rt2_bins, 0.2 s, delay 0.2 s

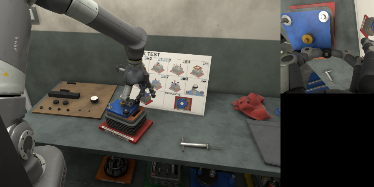R 418 -369 128, 0 0 -100, 68 -73 0, 22, tips 0 -24 157, 30 98 175, 0 21 160, -30 98 175. Base. Camera -328 -270 622, 85 -14 -52, -16 -99 0

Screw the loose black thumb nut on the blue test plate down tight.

0 128 128 128 128 128 127 244 128 128 128 128 128 128 128 128 128 128 127 128 128 128 128
